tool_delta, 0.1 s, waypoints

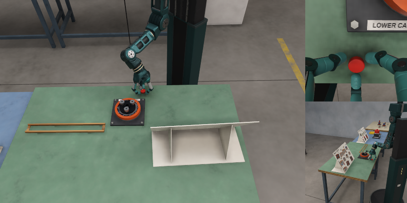R -94 1041 941, 0 100 0, -86 0 50, 37, tips 0 -27 152, 23 13 153, -24 14 152. Base. Camera 1859, -3 77 64, 100 4 0

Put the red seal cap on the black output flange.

R500500500500500501487t500508500i493496500m506497500 B499500500
